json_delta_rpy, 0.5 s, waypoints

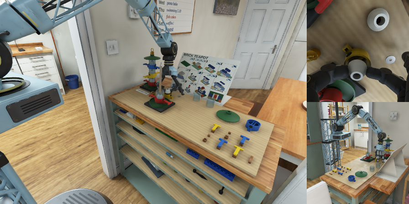R 767 -299 52, -13 -8 -99, 50 -87 0, 29, tips 0 -29 158, 30 99 175, 0 24 160, -30 96 175. Camera -103 -609 471, 79 38 -48, 44 -90 1

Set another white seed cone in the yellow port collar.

{"arm": {"position": {"x": 0.1, "y": -0.1, "z": -4.2}, "rotation": {"roll": 0.0, "pitch": -0.1, "yaw": 0.0}, "grip": 0.10, "thumb": {"thumb_x": 0.0, "thumb_y": 2.0, "thumb_z": -0.5}, "index": {"index_x": 0.0, "index_y": 0.2, "index_z": 0.0}, "middle": {"middle_x": 0.0, "middle_y": -2.5, "middle_z": -0.5}}}
